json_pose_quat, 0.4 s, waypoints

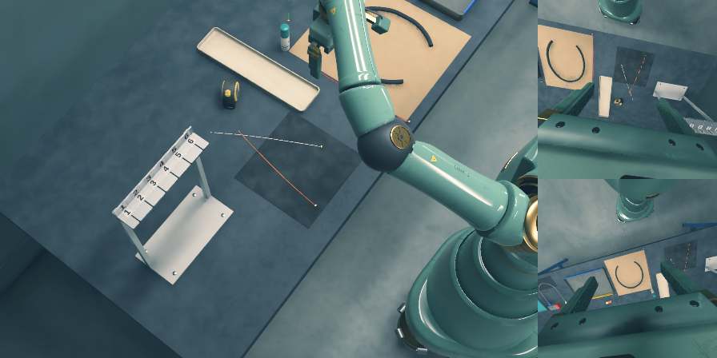R 313 -154 579, 0 0 -100, 0 100 0, 110. L 520 184 504, 0 0 -100, 0 100 0, 110. Base. Camera 68 843 1644, 30 -29 -91, -76 -64 -4
{"right": {"position": [0.313, -0.154, 0.579], "rotation": [0.001, 0.000, -1.000, 0.000], "gripper": 0.110}, "left": {"position": [0.520, 0.184, 0.504], "rotation": [0.001, 0.000, -1.000, 0.000], "gripper": 0.110}, "base": [0.000, 0.000, 0.000]}

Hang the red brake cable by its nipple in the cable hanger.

{"right": {"position": [0.312, -0.155, 0.579]}, "left": {"position": [0.518, 0.180, 0.499], "rotation": [0.000, 0.000, -1.000, 0.000]}, "base": [0.000, 0.000, 0.001]}
